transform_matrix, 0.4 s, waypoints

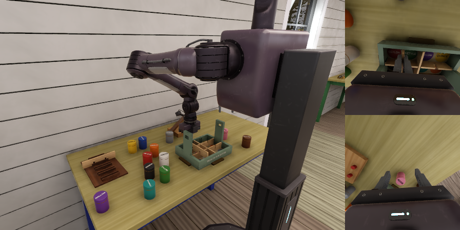R 377 -287 153, 0 0 -100, -67 -75 0, 68. L 332 60 58, 0 0 -100, 1 -100 0, 5. Base. Camera -340 669 575, 75 -55 -37, -60 -80 0
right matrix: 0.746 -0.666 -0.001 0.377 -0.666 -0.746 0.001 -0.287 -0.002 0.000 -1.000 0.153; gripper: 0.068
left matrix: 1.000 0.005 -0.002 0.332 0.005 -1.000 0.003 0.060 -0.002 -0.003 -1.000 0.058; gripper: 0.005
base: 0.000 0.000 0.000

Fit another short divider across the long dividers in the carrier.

right matrix: 0.749 -0.662 -0.006 0.377 -0.662 -0.749 0.002 -0.287 -0.006 0.003 -1.000 0.153
left matrix: 1.000 -0.003 0.001 0.332 -0.003 -1.000 -0.002 0.060 0.001 0.002 -1.000 0.046; gripper: 0.000
